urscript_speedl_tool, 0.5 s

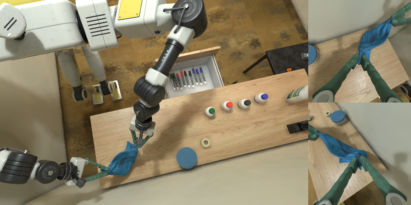R -227 823 -137, 61 78 -13, -21 0 -98, 4. L -71 822 -14, -18 83 -54, -95 -1 30, 3. Camera 1238, 0 98 22, 100 0 0

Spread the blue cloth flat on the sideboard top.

speedl(in_tool([0.087, 0.052, -0.101, -0.12, 0.07, 0.13]), a=5) # right
rq_move(243) # right
speedl(in_tool([0.180, -0.093, -0.046, -0.23, 0.07, 0.31]), a=5) # left
rq_move(255) # left
